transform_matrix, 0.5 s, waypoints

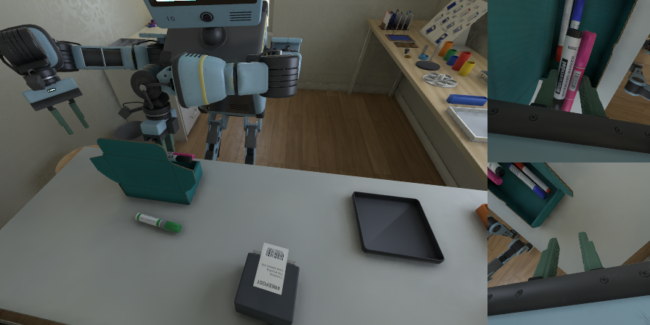R 523 -306 986, 17 25 -95, 82 -58 -1, 30. L 510 -58 908, 16 1 -99, -99 -2 -16, 33. Base. Camera 945 262 1359, -69 -14 -71, -18 98 -2
right matrix: 0.552 0.817 0.168 0.523 0.778 -0.577 0.248 -0.306 0.300 -0.006 -0.954 0.986; gripper: 0.030
left matrix: 0.016 -0.986 0.163 0.510 -1.000 -0.015 0.010 -0.058 -0.007 -0.163 -0.987 0.908; gripper: 0.033
base: 0.000 0.000 0.000

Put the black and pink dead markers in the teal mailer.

right matrix: 0.551 0.817 0.168 0.523 0.779 -0.576 0.248 -0.306 0.300 -0.006 -0.954 0.986
left matrix: 0.015 -1.000 0.005 0.492 -1.000 -0.015 0.004 -0.099 -0.004 -0.005 -1.000 0.826; gripper: 0.000
